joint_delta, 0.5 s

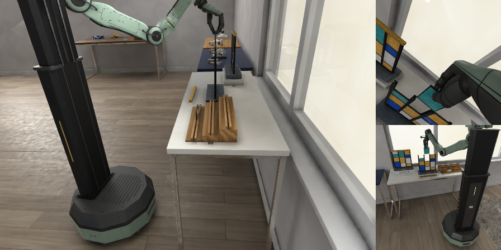R joints -43 56 79 -21 -99 21, 674 465 1219, 7 -1 -100, 98 19 6, 1, tips 20 44 148, 27 65 149, 5 63 150, -16 64 145. Torso joints 710. Base. Camera 876 -1089 1381, -23 86 -46, 97 23 -5

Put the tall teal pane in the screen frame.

R499471508501528495499t498515495i500491497m501493496
